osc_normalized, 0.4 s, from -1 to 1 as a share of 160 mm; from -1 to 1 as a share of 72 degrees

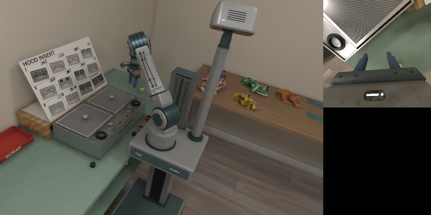R -328 -390 1006, 0 0 -100, -56 -83 0, 56. Base. Camera 989 264 1834, -79 -25 -56, -40 90 16

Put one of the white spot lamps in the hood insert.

[-0.663, 0.200, -0.045, -0.001, 0.001, -0.415, -0.01, 0.000, 0.000, 0.000]
